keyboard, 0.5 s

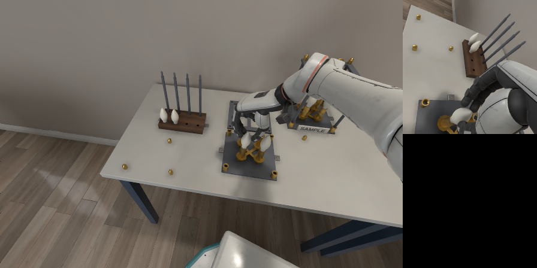R 168 493 422, 8 100 -5, -75 9 66, 27, tips 21 42 177, 34 91 178, 9 91 178, -14 57 94, -30 56 84. Base. Head 27 49. Camera 1487, 0 76 65, 100 0 0

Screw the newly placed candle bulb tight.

> w1 q44
